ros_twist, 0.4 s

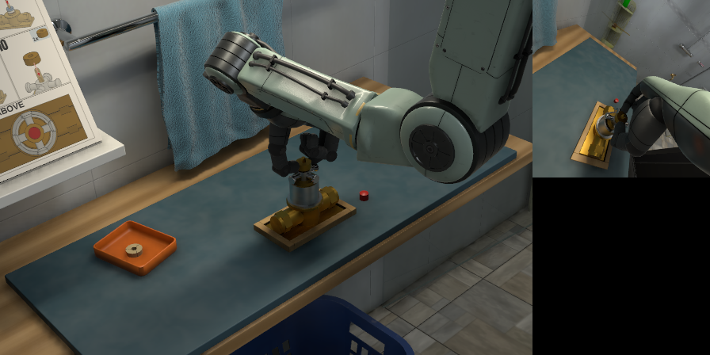R 442 -198 122, 0 0 -100, -46 -89 0, 11, tips 22 35 129, 24 76 131, 8 53 77, -13 51 68. Camera -98 792 814, 45 -72 -53, -87 -50 -6

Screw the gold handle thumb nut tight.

twist: {linear: {x: 0.000, y: -0.006, z: 0.000}, angular: {x: -0.01, y: 0.00, z: 1.03}}
gripper: {position: 0.022}
thumb: {thumb_x: 0.000, thumb_y: -0.021, thumb_z: 0.000}
index: {index_x: -0.004, index_y: 0.024, index_z: 0.000}
middle: {middle_x: 0.000, middle_y: -0.001, middle_z: 0.018}
ring: {ring_x: 0.000, ring_y: -0.001, ring_z: 0.015}
